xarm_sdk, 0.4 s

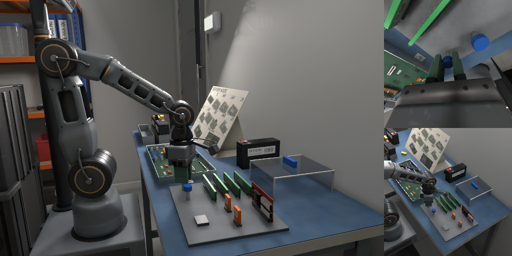R 309 -30 51, 0 0 -100, -53 -85 0, 21. Base. Camera 152 -783 362, 24 95 -21, 97 -25 -3
arm.set_servo_cartesian([309.1, -29.5, 50.9, -179.9, 0.1, -31.8])
arm.set_gripper_position(188)
base.move(0.0, 0.0, 0.0)

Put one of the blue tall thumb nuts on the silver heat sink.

arm.set_servo_cartesian([312.3, 8.4, 85.5, -179.9, 0.0, -25.4])
arm.set_gripper_position(0)
